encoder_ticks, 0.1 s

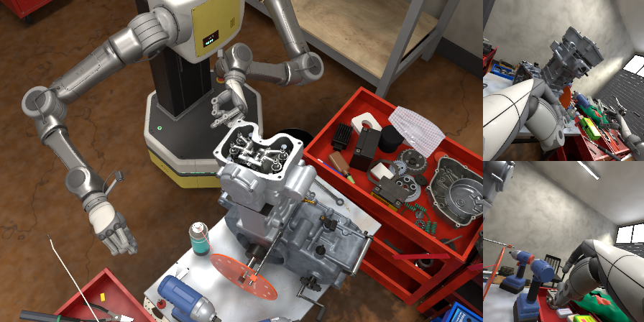R joints -31 68 25 103 -1 -6 90, 516 -699 207, 78 2 -62, 58 -36 73, 10, tips 17 32 122, 18 70 124, 7 47 80, -11 43 71. L joints 55 0 -68 121 -6 -75 132, 414 -309 259, -1 -95 -30, -100 3 -7, 0, tips 23 -48 87, 19 -50 134, 6 -47 81, -11 -43 72. Torso joints 452. Camera 997 -829 1361, -35 38 -86, 73 69 1
1696,2817,2337,3219,2036,1979,3075,10,17,32,122,18,70,124,7,47,80,-11,43,71,2676,2047,1277,3429,1975,1199,3554,0,23,-48,87,19,-50,134,6,-47,81,-11,-43,72,452

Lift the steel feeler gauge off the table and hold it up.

1713,2843,2326,3227,2251,1904,2844,10,16,32,122,18,70,124,7,47,81,-11,44,72,2677,2047,1278,3429,1976,1198,3554,0,22,-48,87,19,-52,135,6,-47,81,-11,-43,72,451
